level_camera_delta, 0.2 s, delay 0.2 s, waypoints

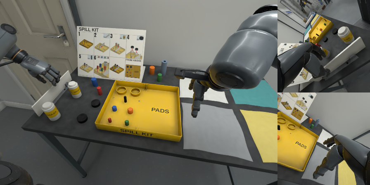R 180 307 295, 0 100 0, 30 0 96, 96, tips 17 -13 122, 29 106 124, 6 107 125, -18 107 121. L -450 418 521, 4 98 19, -99 0 17, 44, tips 16 -16 123, 26 -77 125, 6 -76 125, -15 -76 121. Base. Head 17 43. Camera 521, 0 69 73, 100 0 0

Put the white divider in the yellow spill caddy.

R500500500 L500502499508501498499t500499500i500501500m500500500r500500500
